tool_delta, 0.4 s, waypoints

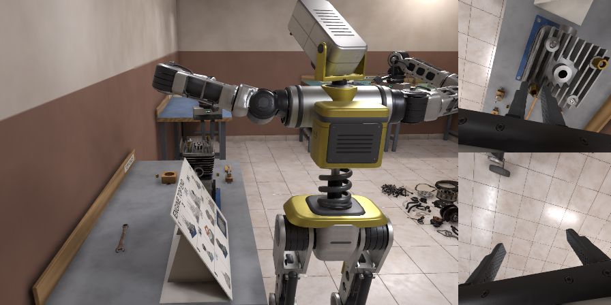R 652 290 1390, 0 100 1, -52 -1 86, 100. L -84 380 1347, 0 100 0, -98 0 -17, 22. Base. Camera 1431, 0 32 95, 100 0 0

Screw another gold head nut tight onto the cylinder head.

R500500500500500501500 L500500500500499393500 B500500500
